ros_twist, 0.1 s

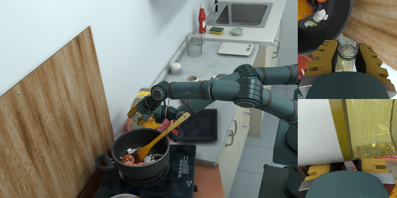R 795 211 185, 98 19 10, 21 -97 -16, 0. L 738 381 272, 66 7 -75, 74 5 67, 29. Camera 85 1519 1212, 38 -75 -55, -92 -38 -12

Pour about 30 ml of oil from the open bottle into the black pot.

right_twist: {linear: {x: -0.001, y: -0.005, z: 0.003}, angular: {x: -0.06, y: -0.01, z: 0.00}}
right_gripper: {position: 0.000}
left_twist: {linear: {x: 0.000, y: 0.005, z: -0.009}, angular: {x: -0.06, y: -0.02, z: 0.00}}
left_gripper: {position: 0.020}
